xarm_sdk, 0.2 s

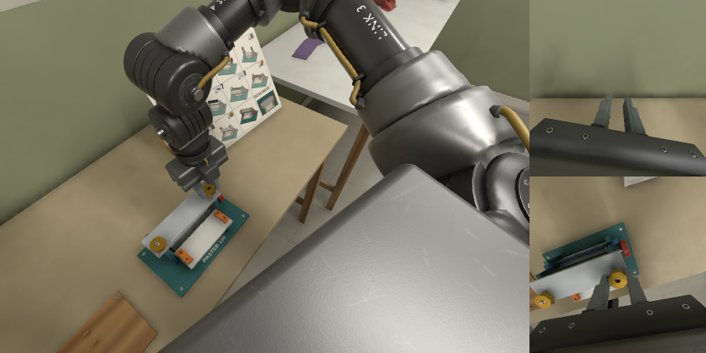R 420 -111 935, 1 -1 -100, 19 -98 1, 29. L 616 422 990, 81 7 -58, 9 -100 0, 21. Base. Camera 109 -43 1390, 47 -34 -81, -59 -80 0
right.set_servo_cartesian([420.4, -111.3, 935.3, 179.4, -0.3, 11.1])
right.set_gripper_position(224)
left.set_servo_cartesian([615.8, 421.7, 990.2, -179.7, -54.9, 4.7])
left.set_gripper_position(161)
base.move(0.0, 0.0, 0.0)

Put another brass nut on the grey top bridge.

right.set_servo_cartesian([420.5, -111.2, 930.1, 179.4, -0.3, 11.1])
right.set_gripper_position(0)
left.set_servo_cartesian([615.9, 421.6, 990.1, -179.7, -54.9, 4.7])
base.move(0.1, 0.0, 0.0)
